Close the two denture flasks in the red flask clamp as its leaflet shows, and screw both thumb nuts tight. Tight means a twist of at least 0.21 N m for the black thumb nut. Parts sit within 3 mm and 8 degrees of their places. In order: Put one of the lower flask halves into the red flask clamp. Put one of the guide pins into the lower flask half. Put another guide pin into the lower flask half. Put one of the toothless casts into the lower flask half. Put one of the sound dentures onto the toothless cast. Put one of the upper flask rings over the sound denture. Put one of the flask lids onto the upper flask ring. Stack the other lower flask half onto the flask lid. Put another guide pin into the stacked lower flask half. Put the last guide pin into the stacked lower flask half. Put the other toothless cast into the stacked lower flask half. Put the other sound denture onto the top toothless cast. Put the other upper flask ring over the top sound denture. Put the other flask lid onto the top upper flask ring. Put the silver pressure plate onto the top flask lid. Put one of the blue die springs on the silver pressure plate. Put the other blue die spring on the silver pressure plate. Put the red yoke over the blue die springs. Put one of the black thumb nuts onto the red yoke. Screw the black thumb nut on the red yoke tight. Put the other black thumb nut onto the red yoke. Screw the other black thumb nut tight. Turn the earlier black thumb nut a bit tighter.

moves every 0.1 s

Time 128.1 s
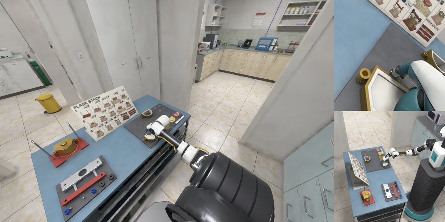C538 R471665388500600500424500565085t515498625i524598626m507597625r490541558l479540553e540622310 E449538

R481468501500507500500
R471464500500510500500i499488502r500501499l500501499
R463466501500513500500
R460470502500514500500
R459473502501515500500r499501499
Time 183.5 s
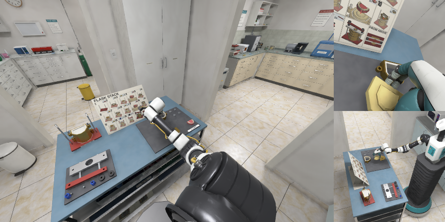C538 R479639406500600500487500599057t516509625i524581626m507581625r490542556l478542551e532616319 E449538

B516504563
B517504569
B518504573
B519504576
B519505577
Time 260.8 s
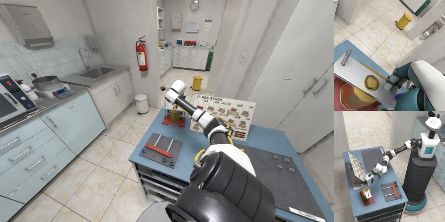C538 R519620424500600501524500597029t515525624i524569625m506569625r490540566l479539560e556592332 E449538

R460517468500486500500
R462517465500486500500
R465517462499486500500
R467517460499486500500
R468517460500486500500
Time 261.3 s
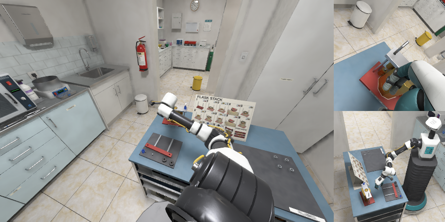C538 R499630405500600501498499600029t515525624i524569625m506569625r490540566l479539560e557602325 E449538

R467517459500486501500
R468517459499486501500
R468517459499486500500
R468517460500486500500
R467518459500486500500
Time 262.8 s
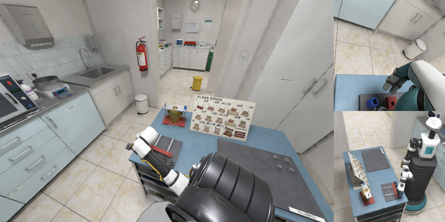C538 R461653356500600500441500581029t515525624i524569625m506569625r490540566l479539560e527635284 E449538

R499499499
hold
R498499499
hold
hold
hold
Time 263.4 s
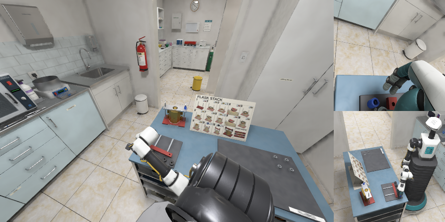C538 R460653356500600500441500581029t515525624i524569625m506569625r490540566l479539560e526635283 E449538

R499515501t501504500i500498500m500499500
R498529502t501508499i500496499m500496499r500500498l500501498
R499530500t500503500i500498500m500498500r499500500l500500499
R500522499500500500500t500498500i500501500r500500501l501500500
R500512499
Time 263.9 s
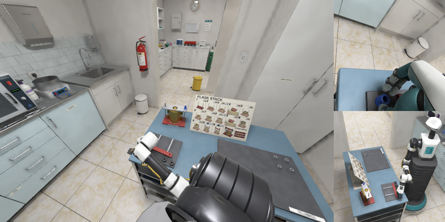C538 R460665356500600500441500581023t515529624i524566625m506567625r490540565l479539559e528636280 E449538

Ri500501500l500500501
hold
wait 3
R500498500
hold
hold
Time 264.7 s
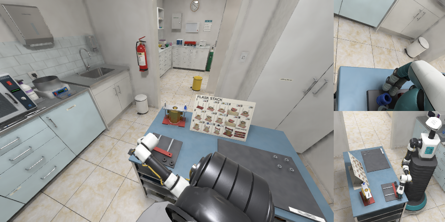C538 R460666356500600500441500581026t515527624i524568625m506567625r490540566l478539560e528636280 E449538

hold
Rt500504500i500495500m500495500
hold
Rt500504500i500495500m500495500
Rt500504500i500495500m500495500
Ri500495500m500495500
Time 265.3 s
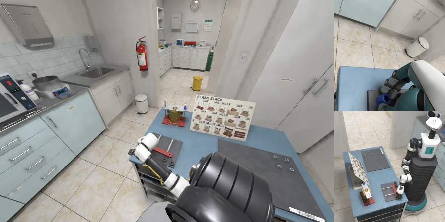C538 R460666357500600500441500581014t515531624i524561626m506560625r490540566l478539560e528636281 E449538

Rt500501500i500499500m500495500
Rt500499500m500497500
Rt500506499i499496499m500498499r500500499l500500499
Rt501512497i499493498m500496497r500500497l501500497
Rt501509498i499495499m500498498
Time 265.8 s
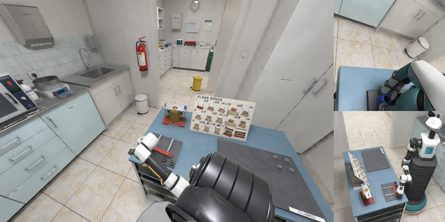C538 R460666357500600500441500581012t515532624i524560626m506558625r490540564l479539558e528636281 E449538

Rt501510497m500497498r500500497l501501497
Ri499495498m500496498r500500497l501501497
Ri499494498
Rr500500497l500500498
R500490500t501510497l500500498
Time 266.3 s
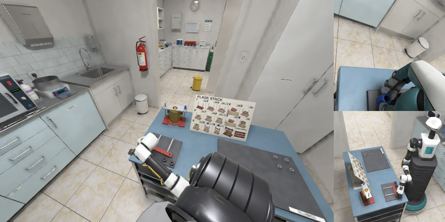C538 R460666357500600500441500581012t515533624i524560626m507558625r491540560l479540554e528636281 E449538

R500476502r499500497l500500498
R503464509i499493498l500501498
R508458519m499495498r500501498
R513459530l500501499
R516465538
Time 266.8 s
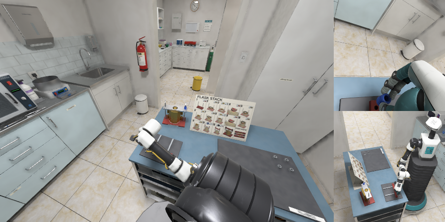C538 R464649365500600500441500581011t515533624i524560626m506557625r490541557l479541552e533631295 E449538

R518470543t501511497r499501499l500501499
R519473545
R520474546t501512496r499501499
R520475546t501513496i499493497r500501499
R520475546i498492497m500495498
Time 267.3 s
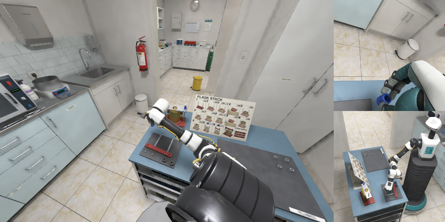C538 R475634392500600499441501581010t515533624i524559625m506558625r490542556l478542551e545613319 E449538

R520475546r500501500
R520475546
R519475546
R520475546
R520475546
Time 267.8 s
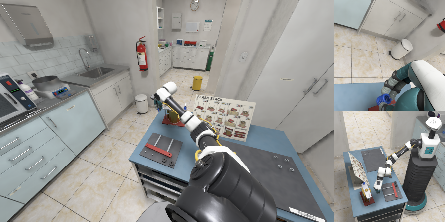C538 R486621418500600499441501581011t515533624i524559625m506557625r490543556l478542551e542599332 E449538

R519475544501500499500
R518477542
R516479538
R514482532
R510486522
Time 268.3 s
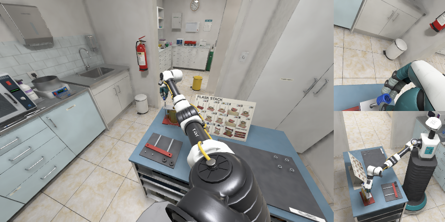C538 R495611439500600499441501581011t515533624i524559625m506557625r490543556l478542551e524583343 E449538

R505492510
hold
hold
hold
hold
hold
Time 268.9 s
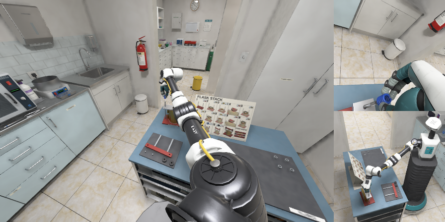C538 R496610441501600500441500581011t515533624i524559625m506557625r490543556l478542551e520578344 E449538

R500497496
R500497495
hold
hold
hold
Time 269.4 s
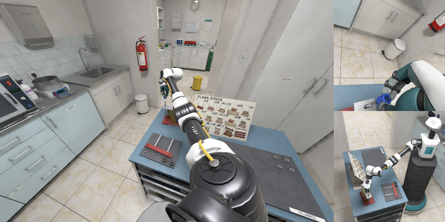C538 R496610440501600500441500581011t515533624i524559625m506557625r490543556l478542551e521579344 E449538

R501505499500500501500
R501513499500500502500
R501513498
R501508498
hold
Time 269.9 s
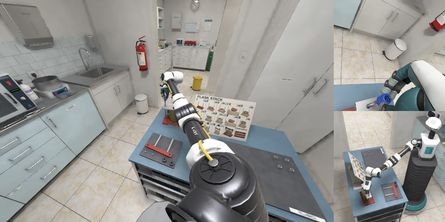C538 R496615441499600500441500581011t515533624i524559625m506557625r490543556l478542551e521580344 E449538

R500499497
Rt500513496
hold
hold
hold
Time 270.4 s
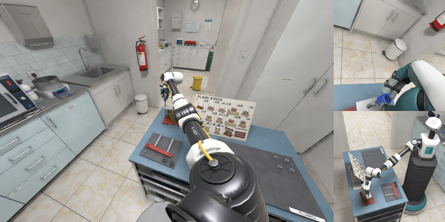C538 R496616441499600500441500581011t515533624i524559625m506558625r490543556l478542551e521580344 E449538

hold
R501497497
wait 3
R501506497
R501514497
R501522497
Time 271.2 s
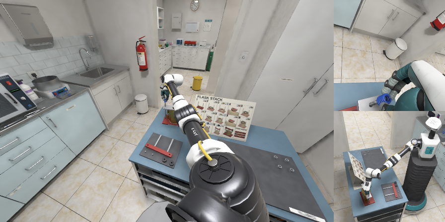C538 R497619441499600500441500581010t515533624i524559625m506558625r490543556l478542551e521581343 E449538

R500526498
R500525497
R501516497
R501507497
hold
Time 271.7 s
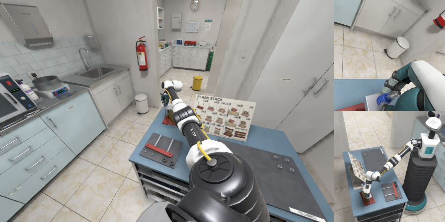C538 R496630441499600500441500581010t515533624i524559625m506557625r490543556l478542551e520583343 E449538

R501498497
hold
Rt500510497i499494498m500497499
Rt500503499i500498499m500499499
Rt500499500i500501500m500501500
Rt500497500i500503500m500503500
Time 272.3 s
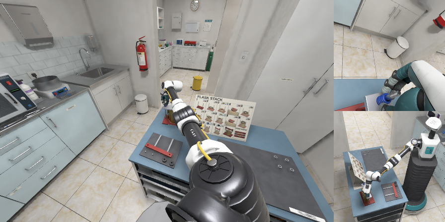C538 R497630441499600500441500581013t515532624i524561625m506558625r490543556l478542551e520583343 E449538

Rt500495500i500505500m500505500
Rt500488500i500512500m500514500r500498503l500498504
Rt500492500i500510500m500512500r500497504l500499503
Ri500506500r500498506l501498506
Ri500501500m500502500l500500503
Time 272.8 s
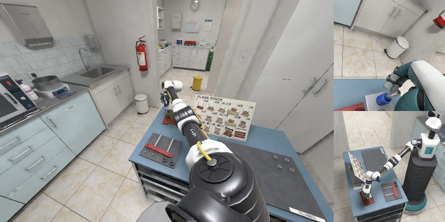C538 R497630441499600500441500581036t515522624i524572625m506572625r490540561l478540556e520583343 E449538

Rl500500503
R500495497r500500502l500500502
R500483497r500500502
R500470497r500500502
R501463496r500500502l501500501
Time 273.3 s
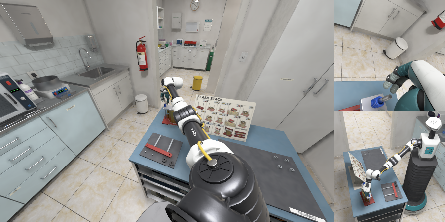C538 R497624441499600500441500581036t515522624i524572625m506572625r490540564l478540558e521582343 E449538

R501464495
R499476489500503500500
R498491481500506500500l500499501
R497504473500509500500
R496509468500511500500
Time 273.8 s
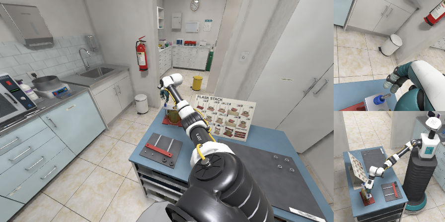C538 R496616433499600501450499587036t515522624i524572625m506572625r490540566l479539560e531589340 E449538

R496512464499512500500
R495517458499515500500
R493521452500517501500
R492523449500517501500
R493523449499518500500
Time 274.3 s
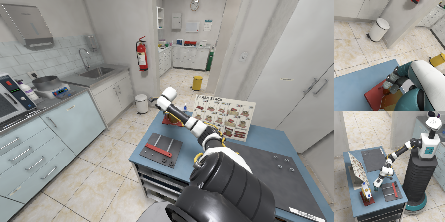C538 R492627409499600501477499597036t515522624i524572625m506572625r490540566l478539560e550602328 E449538

R493523450499518500500
R493523451499518500500
R492524451499518500500
R492524451499518499500
R492524450499518499500
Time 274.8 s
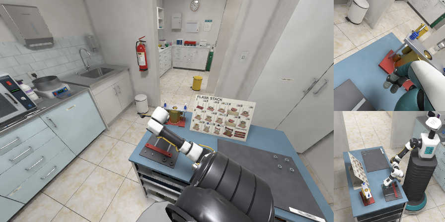C538 R489640383499600501511499599036t515522624i524572625m506572625r490540566l478539560e546620311 E449538

R492524450499518499500
R492524450499518499500
R492523453499517499500
R493519461499514499500
R495515471499511499500
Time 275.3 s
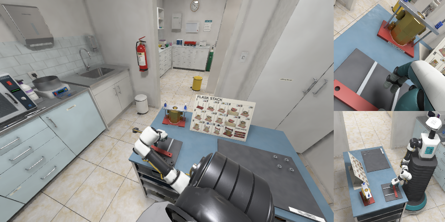C538 R486652360500600501540500592036t515522624i524572625m506572625r490540566l478539560e528635285 E449538

R497507484
hold
R499499500500500500500
hold
R499503500
